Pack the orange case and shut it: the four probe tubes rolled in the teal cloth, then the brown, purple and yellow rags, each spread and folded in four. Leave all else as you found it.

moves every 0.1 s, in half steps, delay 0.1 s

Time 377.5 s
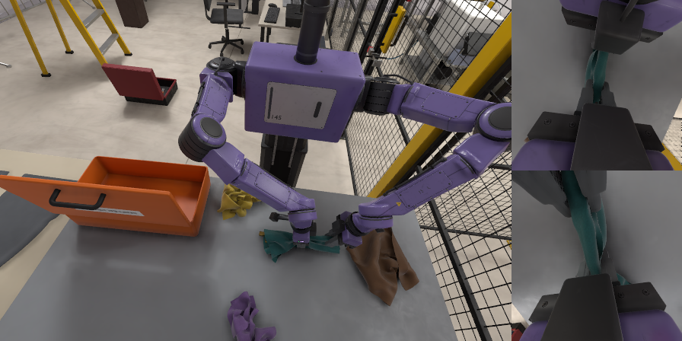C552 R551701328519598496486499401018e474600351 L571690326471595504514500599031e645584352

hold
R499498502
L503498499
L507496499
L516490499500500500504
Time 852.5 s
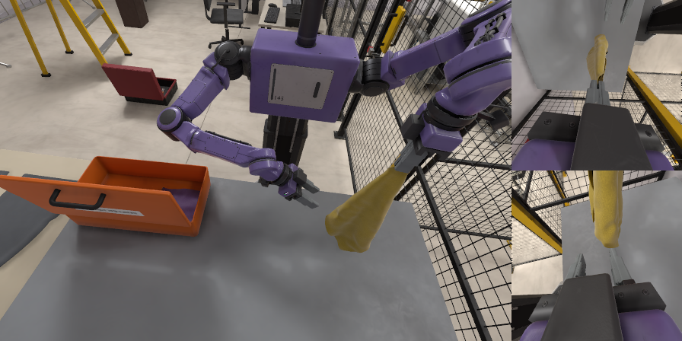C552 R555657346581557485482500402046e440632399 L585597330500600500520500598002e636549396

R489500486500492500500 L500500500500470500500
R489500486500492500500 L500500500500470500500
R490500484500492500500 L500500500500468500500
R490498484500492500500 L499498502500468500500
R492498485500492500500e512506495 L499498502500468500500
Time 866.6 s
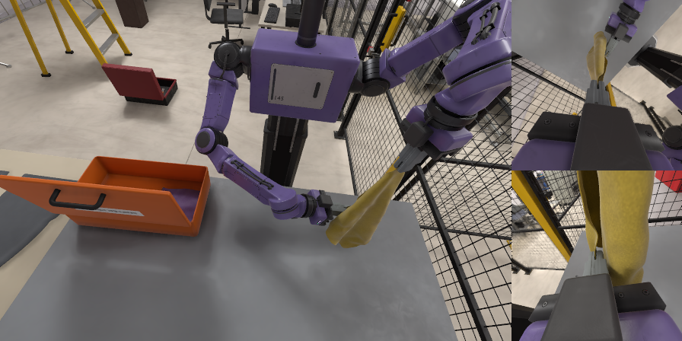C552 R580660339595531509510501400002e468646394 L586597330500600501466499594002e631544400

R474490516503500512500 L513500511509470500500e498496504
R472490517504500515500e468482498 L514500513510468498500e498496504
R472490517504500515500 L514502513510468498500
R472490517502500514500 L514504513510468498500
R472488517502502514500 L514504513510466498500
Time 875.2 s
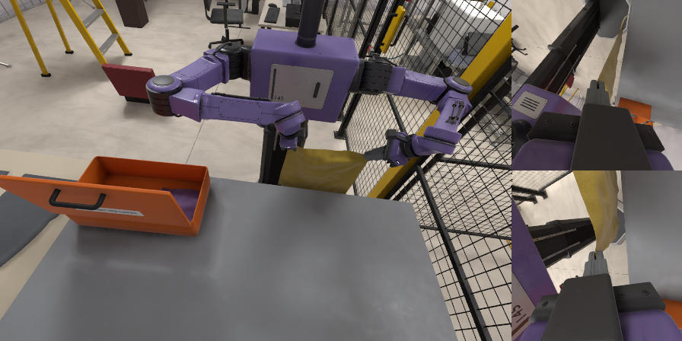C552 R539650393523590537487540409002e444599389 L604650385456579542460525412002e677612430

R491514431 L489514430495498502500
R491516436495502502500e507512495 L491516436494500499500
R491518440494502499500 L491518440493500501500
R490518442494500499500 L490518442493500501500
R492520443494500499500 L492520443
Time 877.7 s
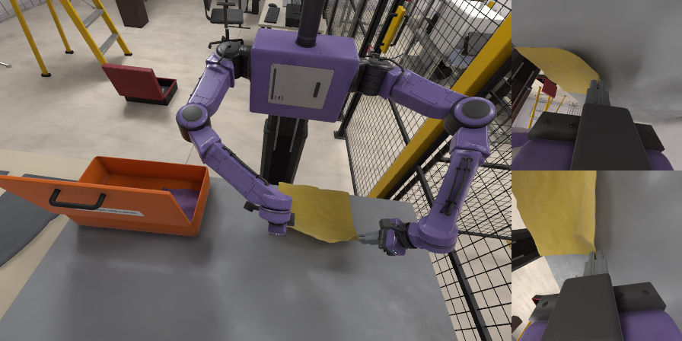C552 R531684332520596520487523404002e464617382 L596684323453584527460507409002e650601377

R493538454495502502500 L493538454496498500500
R493536454493500501500e540524495 L493538454496498500500
R494536453 L494538453493500501500
R494534453496500500500 L494534453
R496530458495500502500 L494530457496500500500
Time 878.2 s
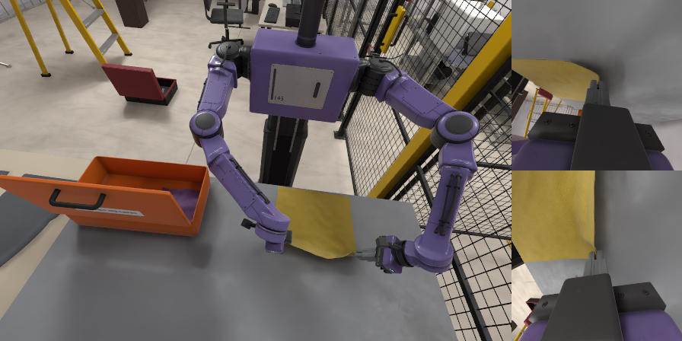C552 R529693322520596517487520403002e475622381 L594693313453585524460504409002e640608370

R495524464 L496524467496498500500
R496516476 L495516478
R498510486 L498510486
hold
R499502497498502499500
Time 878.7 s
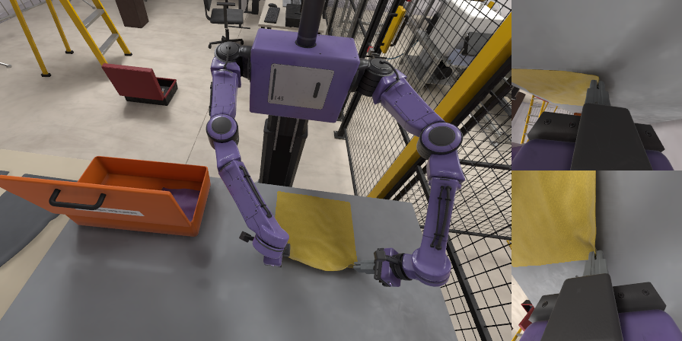C552 R528697315519597515487518403002e483623381 L593697307452585522460502408002e634612368

hold
R500500500498500499500 L500500500
hold
R500498500
hold
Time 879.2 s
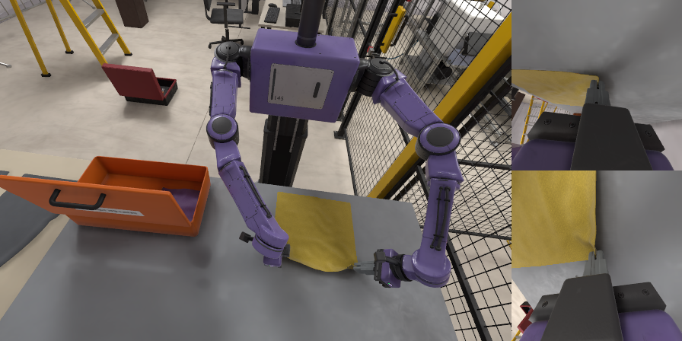C552 R528697315520597514486517402002e482623381 L593697306452585522460502408002e633612368

hold
R499496502 L500496500
R499492502 L499492502
R500484504499500502500 L500484504500498500500
R501476507 L501476507499494502500
R502468514498500504500 L503466512499492502500
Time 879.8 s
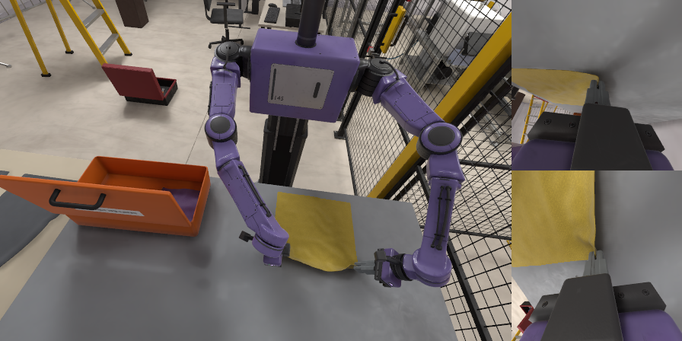C552 R528695315519597514486517402002e480622380 L593696307452585522461502408002e636610368

R501462521498500504500 L505462518499492502500
R501462525496500505500e456484499 L505462522499492502500
R503464526496498505500 L505464527498492504500e548474525
R503468530494498504500 L506466529496492503500e553478532
R503470535492500503500 L506470534496492503500
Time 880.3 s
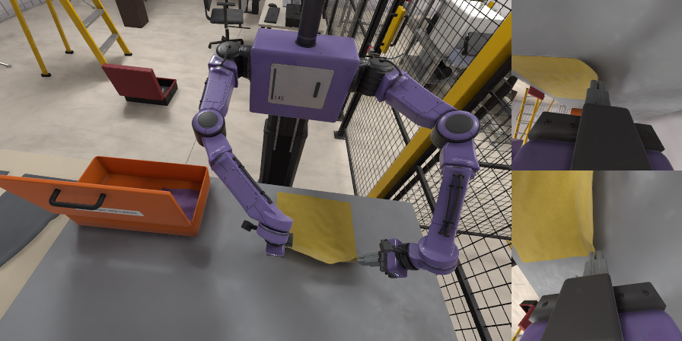C552 R529687320516598511486514402002e470618380 L594688311450585518467500405002e646603374

R503474539489500504500 L507472537496492503500
R504476542489500504500 L507476541496492503500
R504482542489500504500 L506480543496492503500
R502484541489500504500e465488508 L507484541494494504500
R502488541489500504500e466494510 L507488541494494504500
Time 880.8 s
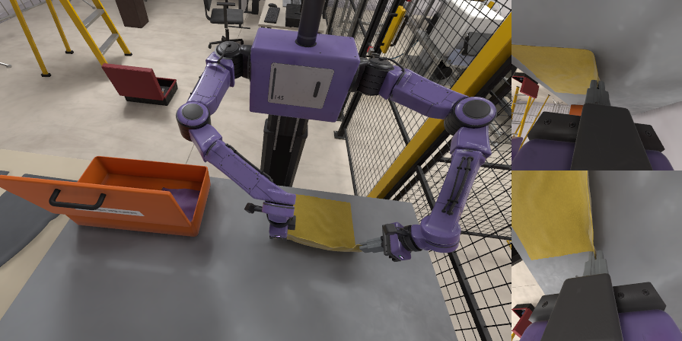C552 R530682328513599504486506401002e461614382 L596683319447584512473497404002e655599381

R504490542487500505500 L507490541494494504500
R506490543487500505500 L506492543494494504500
R505492545487500505500 L507492546491494505500
R505494545488500503500 L506494543491494505500
R504496542487498505500 L506496543491496505500
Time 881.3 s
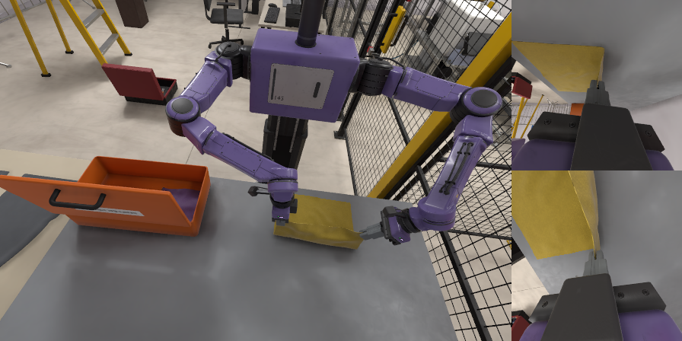C552 R531680338510599494486495401002e454611384 L597680328445583504478490403002e664598392

R504500542485498504500e483496507 L506500543490498502500
R506506543486500502500e486498506 L506504543488498501500
R506510543486500502500e485506508 L506508543488500503500
R506510543486500502500e491500505 L504510542488500503500
R506512543486500502500e494502504 L504514542488500503500
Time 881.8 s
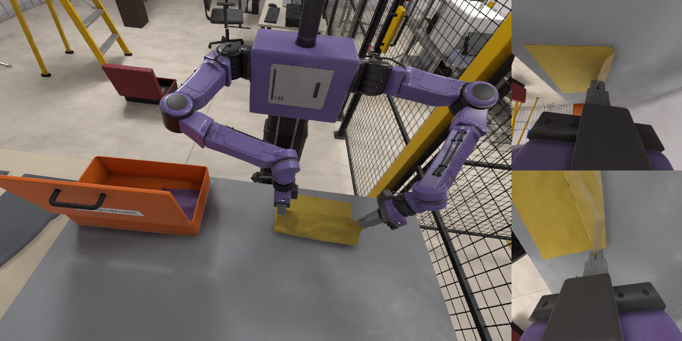C552 R532680347508598482486484402002e450610386 L599681338443582496480482404002e672601405

R505516540484500501500e496504503 L505516540486500502500
R506516538483500503500e497504501 L506516538486500502500
R504518538483500503500e500506500 L506516538486500502500
R506520538483500503500e505510498 L506520538486500502500
R504522538483500503500e507516499 L504522538486500502500
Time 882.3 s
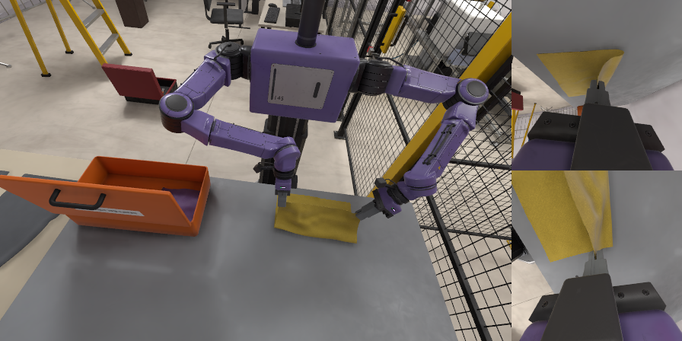C552 R533684356506595470487471405002e450611386 L600684347442580487481471406002e676606417

R505526536486500502500 L505526536486500502500
R506526534484500501500 L504528533486500502500
R504528533483500503500 L504528533486500502500
R504528533483500503500 L504528533486500502500
R505530531483500503500 L505530531486500502500
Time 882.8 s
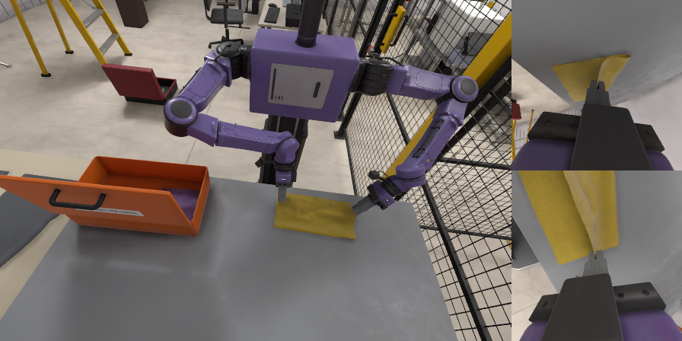C552 R534690365504590457487458410002e453615386 L601690356440577478481459411002e677610430

R504530529483500503500 L504530529486500502500
R503528526486500502500e515532501 L504528524488500501500
R502524519488500501500 L504524520490500502500
R500518513493500501500 L503516512493500501500
R501510507495500502500 L500512509
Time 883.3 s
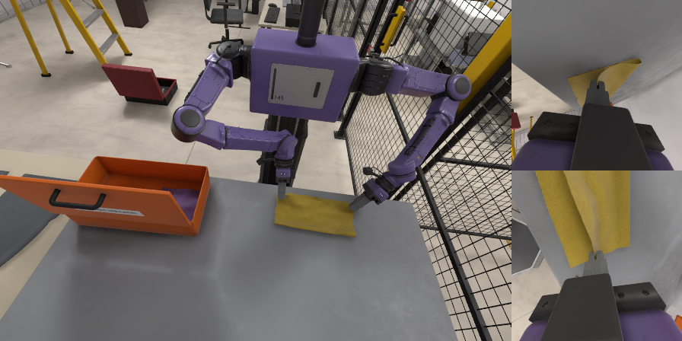C552 R535696371503585447488448415002e456621385 L602697362439574471482451415002e677612435

R500506504497500501500
hold
hold
hold
R499498502 L501500503497500501500
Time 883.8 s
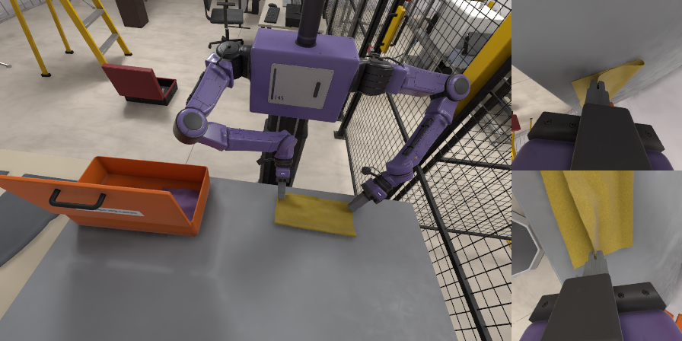C552 R535698372502584446488447416002e457622385 L602698362439573470482450415002e677612435

R500500504498500499500
R501500507 L501500507496500500500
R501502512496500500500 L502500510496500500500
R501502516496500500500 L501502516493500501500
R500504518493500501500 L502502519493498501500
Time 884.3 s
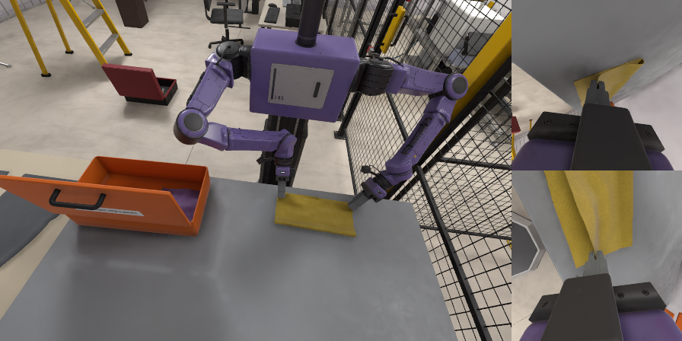C552 R535698373503583444488445417002e457623385 L602698364439572467482447417002e677612439

R500504518 L502502519493500501500
R501502516496500500500 L502502514493500501500
R501502512 L502502510
L501500507
R499502502 L500500504
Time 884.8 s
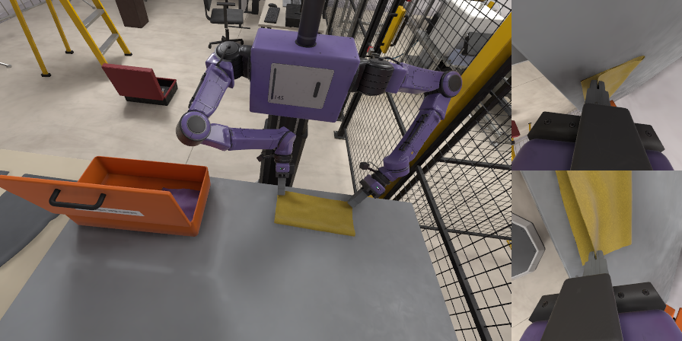C552 R536698376503582442488443419002e459624385 L603698367438570464483444419002e676613444

hold
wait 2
R500500500500500500510 L500500500500500500510
R500498500500500500507 L500500500500500500507
hold
hold
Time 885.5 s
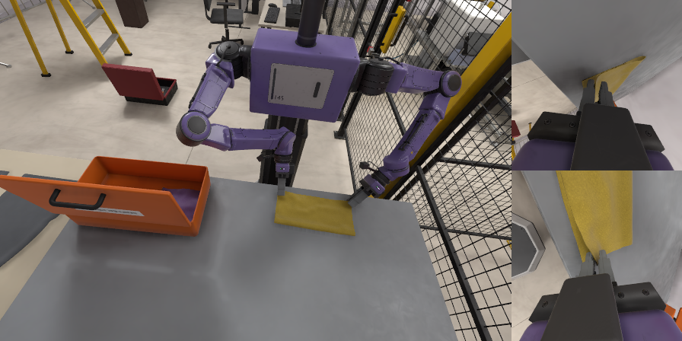C552 R536698377503582442488443419007e459624385 L603698367438570464483444419007e676613444

R500500500500500500505 L500500500500500500505
hold
hold
hold
R499498502 L500498500
R499492506 L502496501
